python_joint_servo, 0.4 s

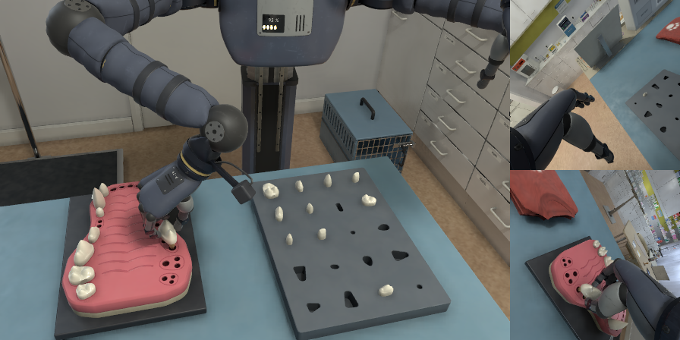R joints 94 32 -108 89 69 -103 115, 558 -252 91, -23 -9 -97, 44 -90 -3, 13, tips 16 27 124, 15 64 125, 7 44 67, -10 41 60, -21 40 54. L joints 83 55 -51 108 68 -98 43, 546 274 324, 0 0 -100, -100 0 0, 96, tips 15 12 123, 21 -106 124, 4 -106 125, -13 -107 122, -28 -104 102. Torso joints 737. Base. Camera 1133 -159 682, -77 8 -63, 8 100 2
right.servo_j([1.637, 0.562, -1.885, 1.557, 1.200, -1.795, 2.015])
right.gripper.move(0.013)
right.move_thumb(0.016, 0.027, 0.124)
right.move_index(0.015, 0.064, 0.125)
right.move_middle(0.007, 0.044, 0.067)
right.move_ring(-0.010, 0.041, 0.060)
right.move_little(-0.021, 0.040, 0.054)
left.servo_j([1.455, 0.954, -0.884, 1.881, 1.185, -1.715, 0.751])
left.gripper.move(0.096)
left.move_thumb(0.015, 0.012, 0.123)
left.move_index(0.021, -0.106, 0.124)
left.move_middle(0.004, -0.106, 0.125)
left.move_ring(-0.013, -0.107, 0.122)
left.move_little(-0.028, -0.104, 0.102)
torso.move(0.737)
base.move(0.000, 0.000, 0.000)

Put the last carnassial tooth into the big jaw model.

right.servo_j([1.606, 0.556, -1.892, 1.544, 1.178, -1.772, 2.024])
right.gripper.move(0.000)
right.move_thumb(0.016, 0.031, 0.123)
right.move_index(0.016, 0.060, 0.124)
right.move_ring(-0.010, 0.042, 0.060)
right.move_little(-0.022, 0.040, 0.054)
